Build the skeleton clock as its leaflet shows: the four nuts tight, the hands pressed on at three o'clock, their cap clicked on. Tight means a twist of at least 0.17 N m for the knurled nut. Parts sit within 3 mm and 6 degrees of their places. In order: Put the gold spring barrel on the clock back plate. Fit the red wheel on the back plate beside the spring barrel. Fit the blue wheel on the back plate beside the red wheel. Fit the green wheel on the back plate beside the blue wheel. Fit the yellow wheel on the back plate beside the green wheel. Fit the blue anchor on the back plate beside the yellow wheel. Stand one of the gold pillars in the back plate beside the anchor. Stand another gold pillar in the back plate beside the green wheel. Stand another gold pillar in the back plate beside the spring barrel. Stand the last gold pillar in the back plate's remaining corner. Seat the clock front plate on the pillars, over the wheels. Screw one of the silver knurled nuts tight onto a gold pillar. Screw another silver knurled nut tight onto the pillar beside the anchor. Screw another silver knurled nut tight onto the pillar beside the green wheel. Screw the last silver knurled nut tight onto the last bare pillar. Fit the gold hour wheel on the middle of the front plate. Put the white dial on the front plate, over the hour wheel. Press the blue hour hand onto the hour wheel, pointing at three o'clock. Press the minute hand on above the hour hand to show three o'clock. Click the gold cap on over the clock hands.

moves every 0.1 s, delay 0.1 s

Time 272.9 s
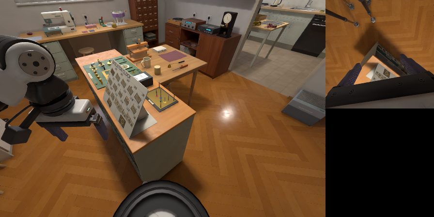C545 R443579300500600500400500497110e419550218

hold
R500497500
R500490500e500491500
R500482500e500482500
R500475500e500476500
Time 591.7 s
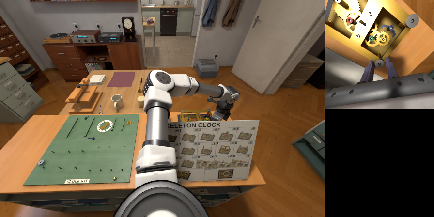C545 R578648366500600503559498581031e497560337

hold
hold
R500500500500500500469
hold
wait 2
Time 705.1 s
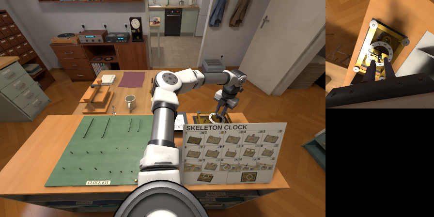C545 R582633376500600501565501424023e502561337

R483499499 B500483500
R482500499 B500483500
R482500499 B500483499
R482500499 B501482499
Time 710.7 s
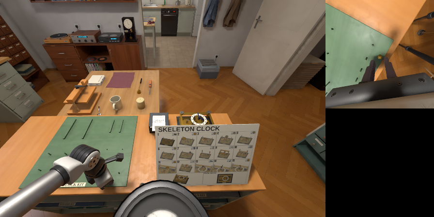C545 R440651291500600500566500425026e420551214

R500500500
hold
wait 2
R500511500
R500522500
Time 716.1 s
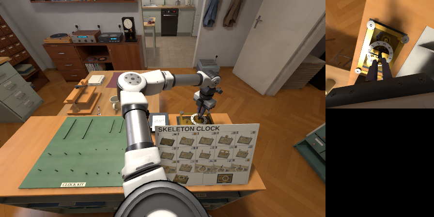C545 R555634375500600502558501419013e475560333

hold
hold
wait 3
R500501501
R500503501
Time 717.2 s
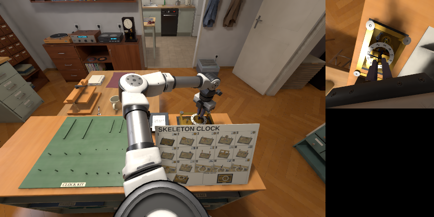C545 R555637375500600502558501419013e476561334

R500506500
R500507500
R500505500
R500500500
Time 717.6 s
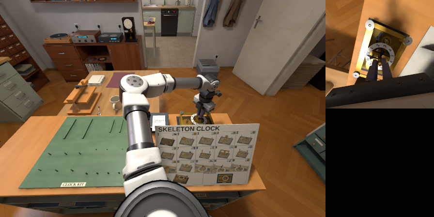C545 R556638375500600502558501419013e476562334

hold
hold
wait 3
R500504500
R500507500
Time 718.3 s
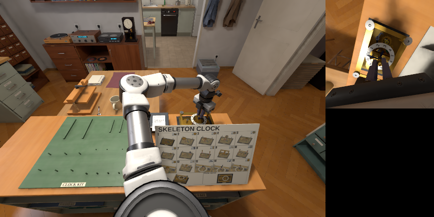C545 R556638375500600502558501419013e476562334

R500510500
R499512501
R499512501
hold
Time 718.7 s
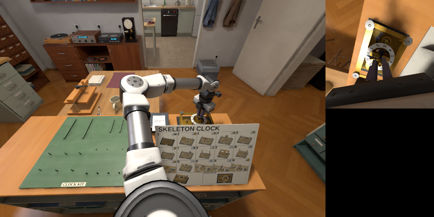C545 R556639375501600502558501419014e476563335

R499504500
R499499500
R499497500
R499495500
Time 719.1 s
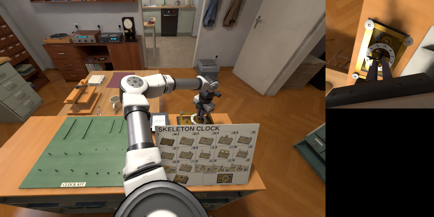C545 R556640375501600502558501419013e476563334

hold
hold
R500499500
hold
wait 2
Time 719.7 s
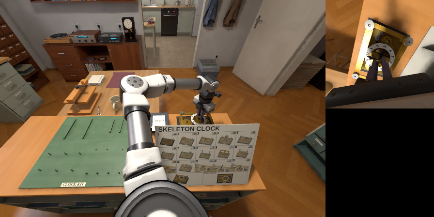C545 R556640375500600501558501419013e476563334

R500500500
hold
hold
hold
R500500500500500500510
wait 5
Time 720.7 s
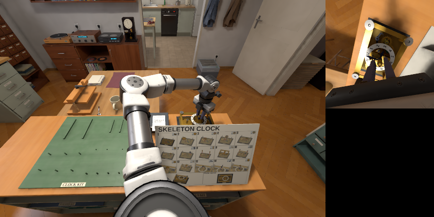C545 R556640375500600502558501419023e476563334

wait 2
R500488500500500500527
R499474501
R499464501
R499463500
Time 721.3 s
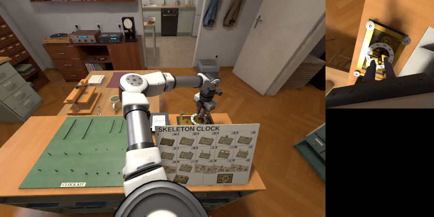C545 R556635375501600502558501419023e476560334

R500465500
R500470500
R500477500
R500483500
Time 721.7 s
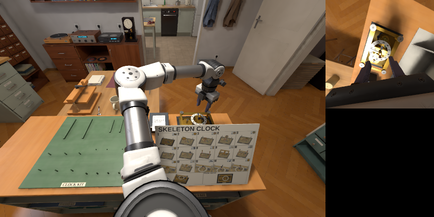C545 R555620375501600502558501419050e476553332

R500491501
hold
hold
hold
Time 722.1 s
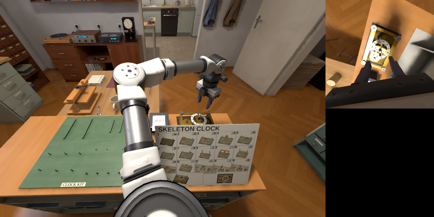C545 R555616375501600502558501419050e476551331

hold
hold
hold
hold
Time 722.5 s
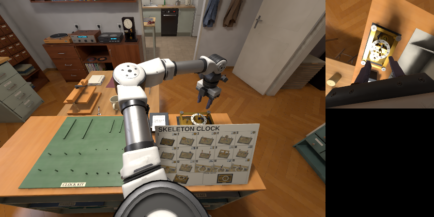C545 R555616375501600502558501419050e476551331

hold
hold
hold
hold
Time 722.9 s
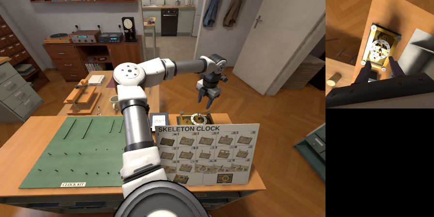C545 R555616375501600502558501419050e476551331

done
